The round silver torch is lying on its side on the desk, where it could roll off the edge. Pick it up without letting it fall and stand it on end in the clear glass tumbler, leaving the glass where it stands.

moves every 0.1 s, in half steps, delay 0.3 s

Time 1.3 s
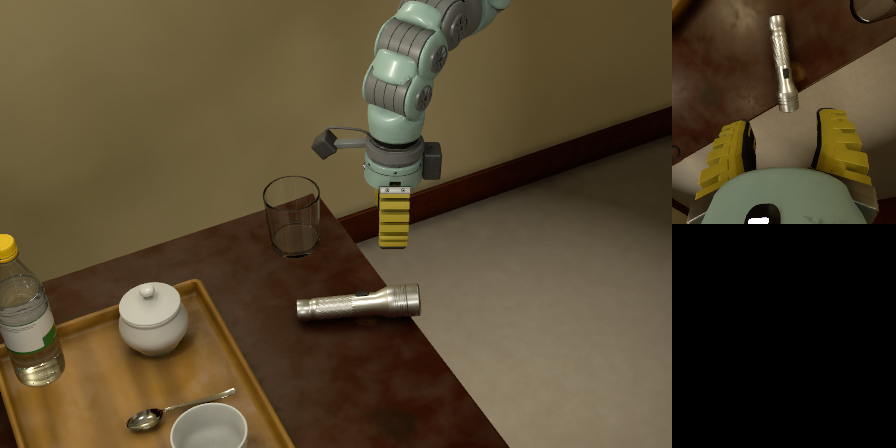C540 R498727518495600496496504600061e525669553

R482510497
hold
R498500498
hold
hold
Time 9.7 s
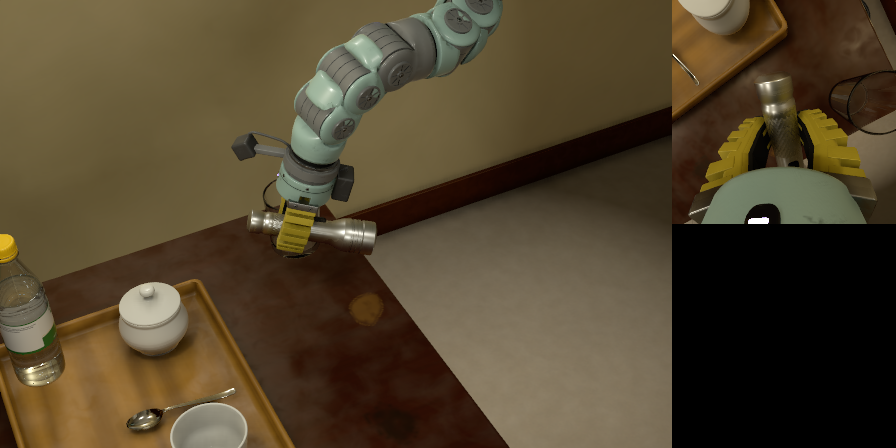C540 R471729526463593500498500600026e525679549

R497462538503500540500
R495462538503500540500
R497466540501502540500
R495466538501502540500
R495470536501500540500
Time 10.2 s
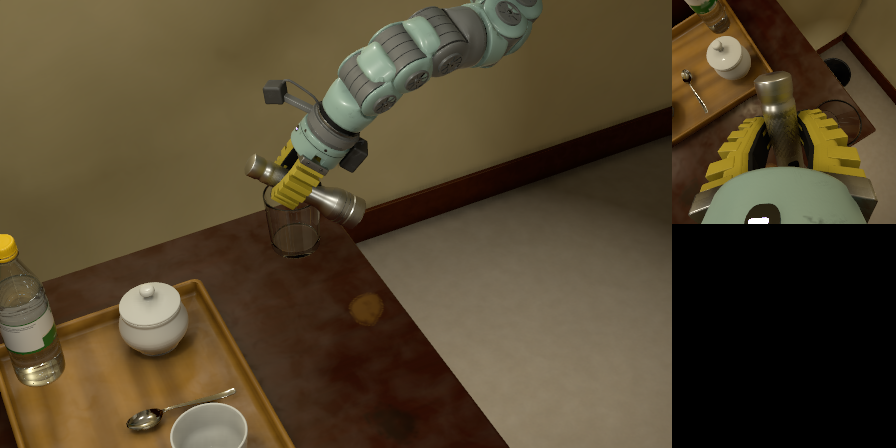C540 R470719536434575500498499600026e539683559

R495472538501500540500
R497474538499500540500
R497478536501500540500
R497482532501500540500
R498484530499500538500
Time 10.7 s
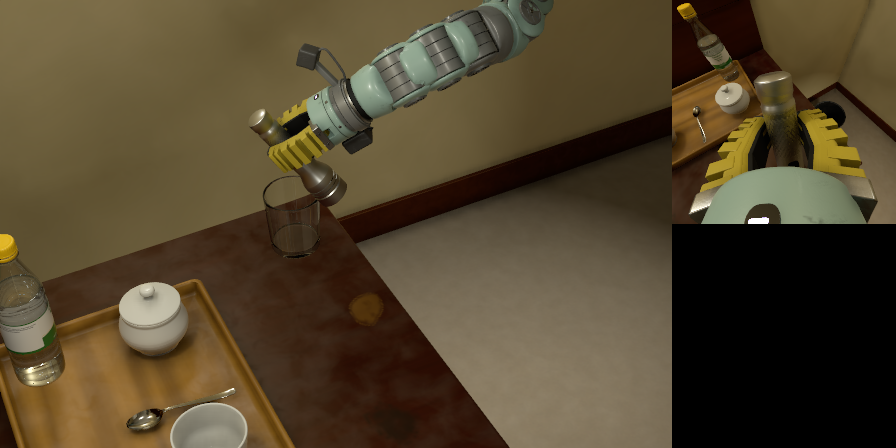C540 R469712545412547500499499600026e545690575

R500488526499500538500
R500490520499500538500
R499492514499502534500
R499494510500500528500
R499496508500500522500
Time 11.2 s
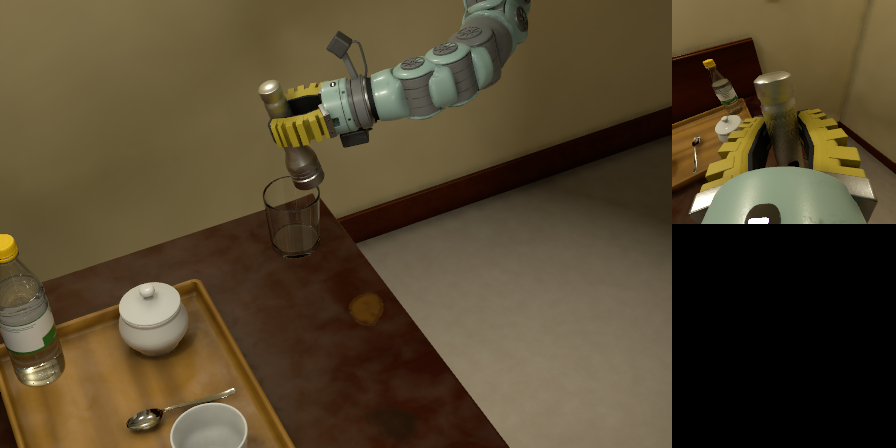C540 R468708553401514499499499600026e540699590

R500498504501500514500
R500500502499502508500
hold
hold
hold
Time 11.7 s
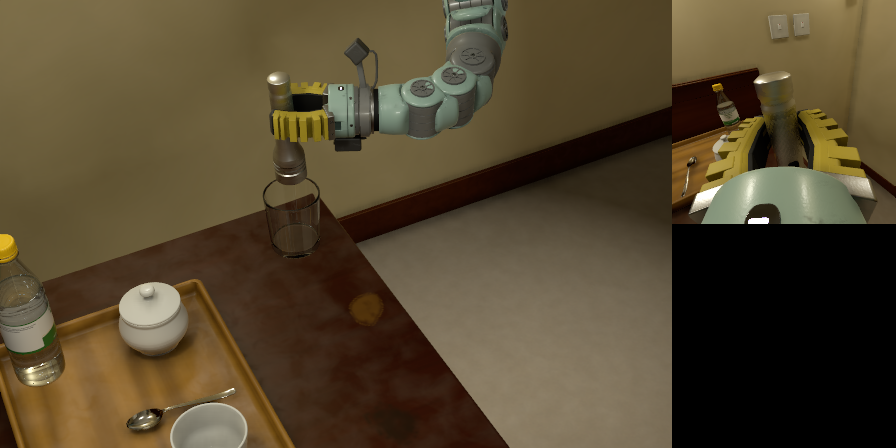C540 R468707555400496500500499600026e536703593

R500508498
R500520496498500502500
R503540492
R503556492498498502500
R502566494498500502500
R502572498
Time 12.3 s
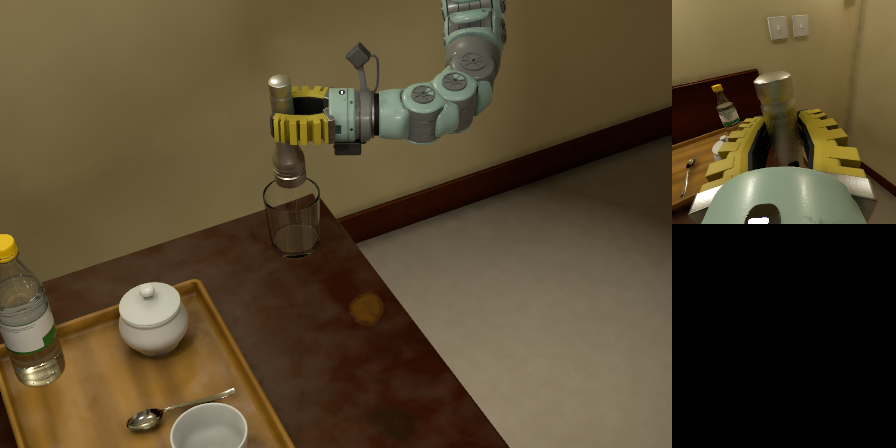C540 R468710554400495500500500600026e535705592

R502568498
R500560500
R500544502
R500530498
R500520500
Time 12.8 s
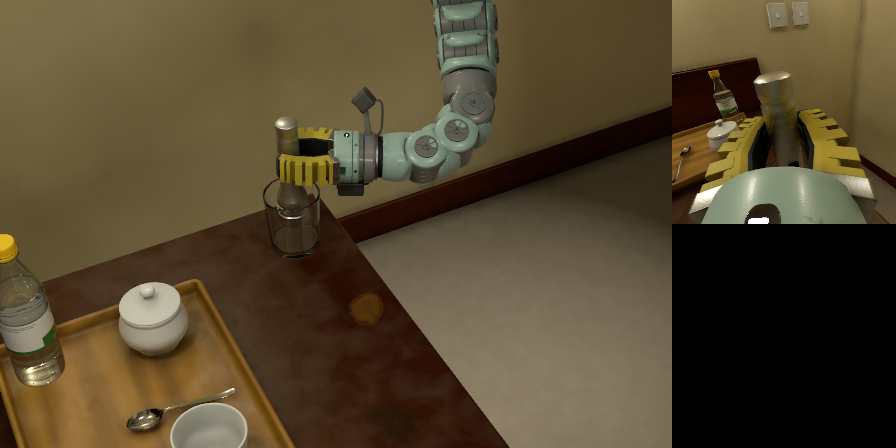C540 R469727553400493500500501600026e532709586

R500512500
hold
hold
R500502500
R500504500
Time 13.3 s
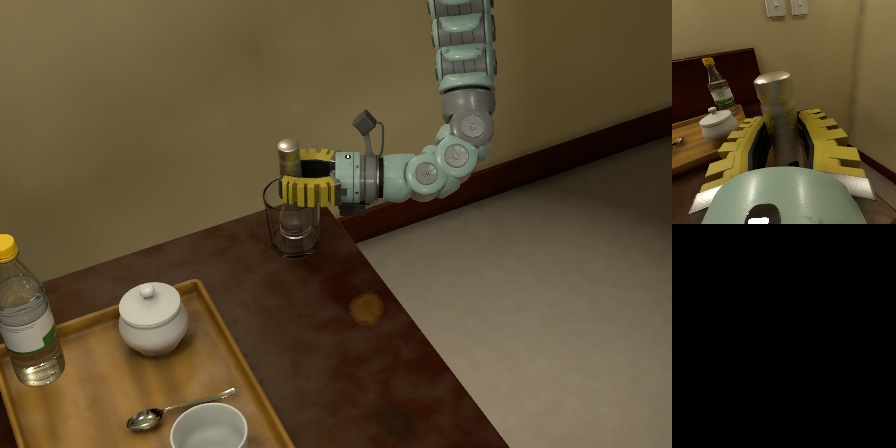C540 R469733553400494500500501600026e532710584

R500500500
hold
hold
hold
hold
hold
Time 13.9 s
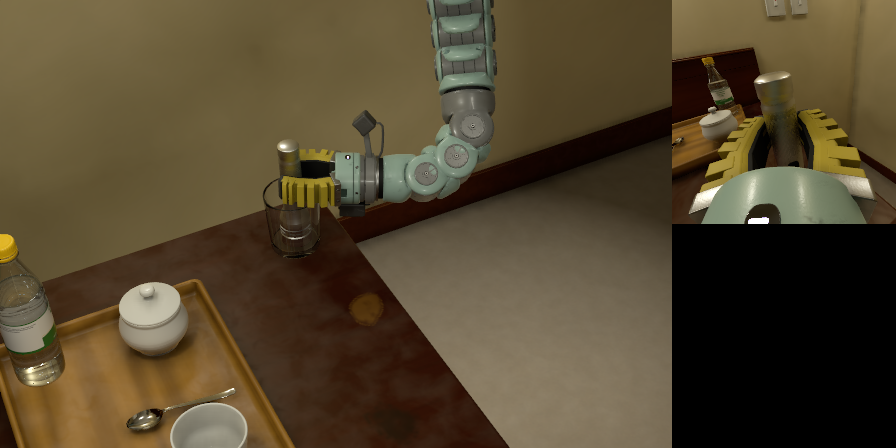C540 R469733553400494500500501600026e532710584

R500500500500500500519
hold
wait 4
R500500500500498500510
R506498500
R514496501500500500511
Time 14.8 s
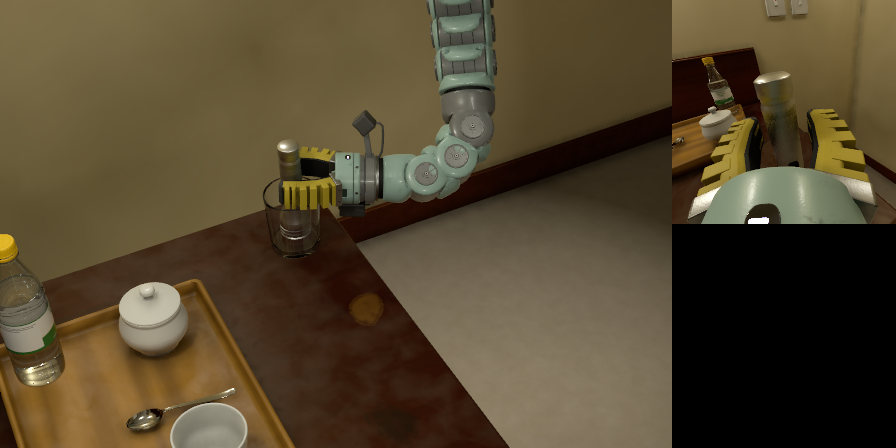C540 R469733553400494500500501600047e532710584

R530494500
R548492500500500500510
R566488501500500500500
R578484502
R580484501
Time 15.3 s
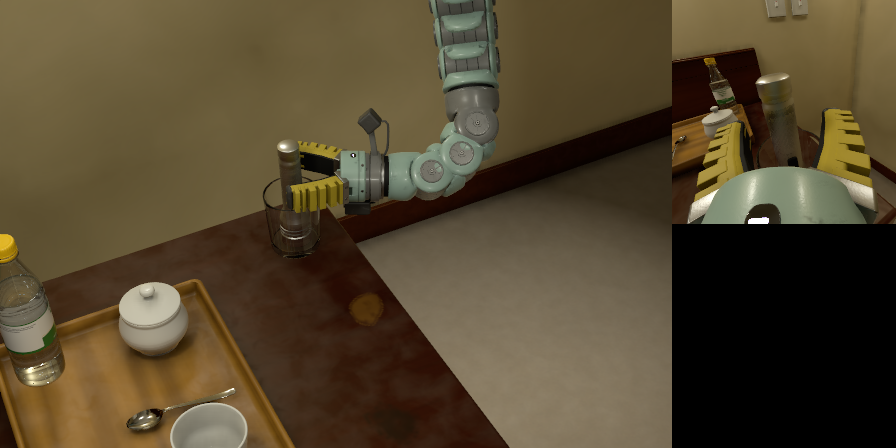C540 R473732553400494500500501600070e535709585

R578486500
R564488501
R546492502
R524494500
R510498499500502500500
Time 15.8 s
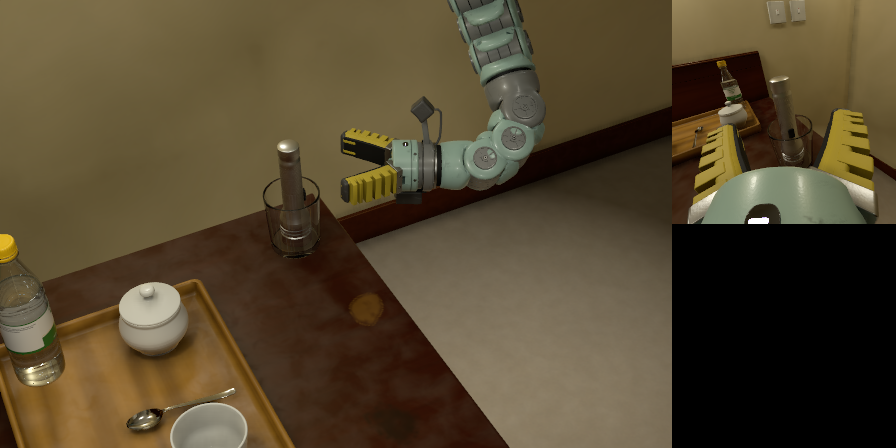C540 R492728553400494499499502600077e547706587

R502498500500502500500
R498500500
hold
hold
hold
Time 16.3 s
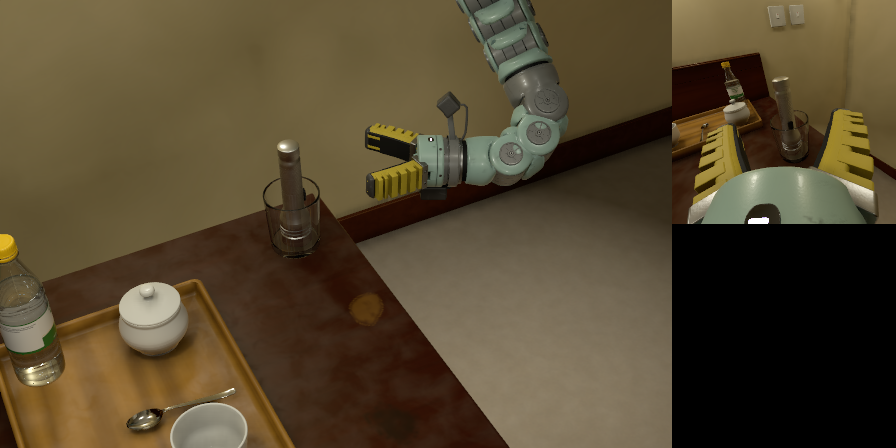C540 R497727554400494500500501600077e549705586

hold
hold
hold
hold
hold
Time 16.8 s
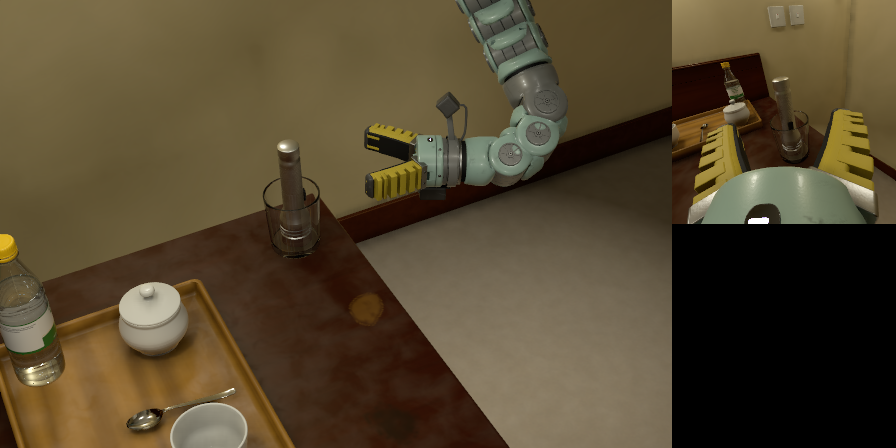C540 R497728553400494500500501600077e549705586

hold
hold
hold
hold
hold
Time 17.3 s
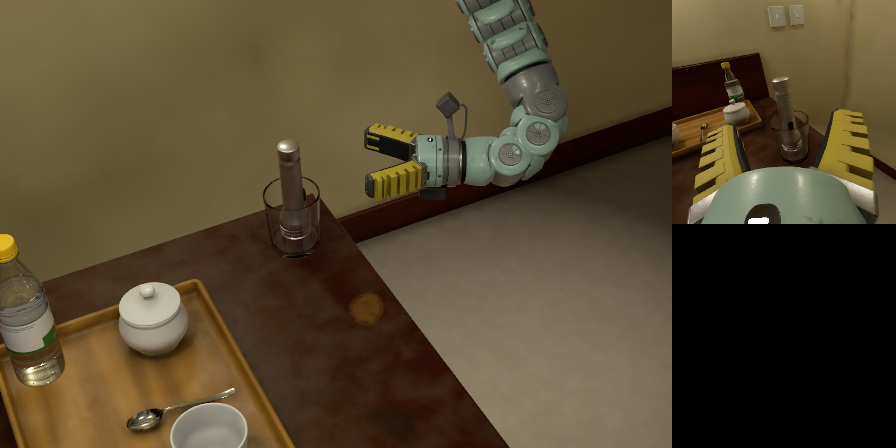C540 R497727553400494500500501600077e549705586

done
